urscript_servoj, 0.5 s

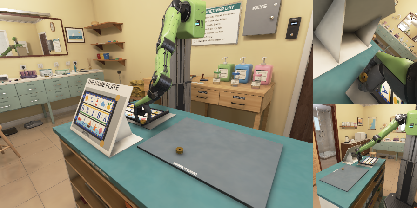R joints 29 35 25 -83 121, 335 -589 34, -2 2 -100, -84 -54 1, 22, tips 15 21 124, 15 72 125, 7 43 74, -10 40 66. Torso joints 933. Base. Camera 1005 -930 367, -80 51 -32, 54 84 -3
servoj([0.5133, 0.6195, 0.4309, -1.4403, 2.1153])
rq_move(197)
set_thumb([0.015, 0.021, 0.124])
set_index([0.015, 0.072, 0.125])
set_middle([0.007, 0.043, 0.074])
set_ring([-0.010, 0.040, 0.066])
set_torso([0.933])
set_base([0.000, 0.000, 0.0000])

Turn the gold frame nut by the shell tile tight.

servoj([0.2608, 0.6417, 0.8250, -1.4132, 1.6431])
rq_move(198)
set_middle([0.007, 0.043, 0.073])
set_ring([-0.010, 0.040, 0.065])
set_base([0.000, 0.000, -0.0001])
